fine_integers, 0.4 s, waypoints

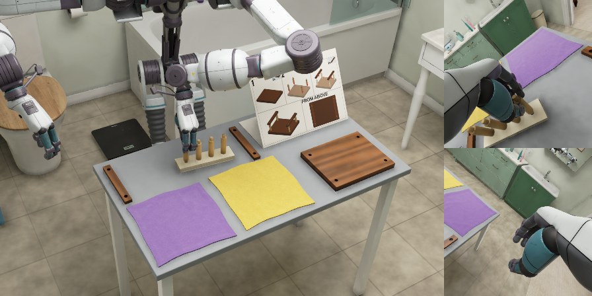R 578 -554 1119, 0 1 -100, 92 39 0, 40, tips 21 28 153, 34 88 155, 9 89 154. L 441 -80 907, 0 0 -100, -100 -8 0, 10, tips 21 -43 153, 34 -77 154, 9 -70 154. Base. Camera 1981 -495 2221, -72 26 -64, 32 95 2
57830,-55424,111872,-17295,-26146,-59,3982,2139,2802,15322,3358,8780,15465,891,8867,15407,44137,-8021,90669,23058,-21314,-62,988,2146,-4340,15283,3412,-7699,15446,903,-7037,15381,0,0,0

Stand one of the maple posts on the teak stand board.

57816,-55424,111864,-17295,-26145,-55,3981,2153,2783,15323,3376,8796,15385,970,8862,15452,47463,-6076,94242,23063,-21319,-83,0,2249,-5436,14984,3218,-6895,15240,903,-6737,15281,4,9,-2
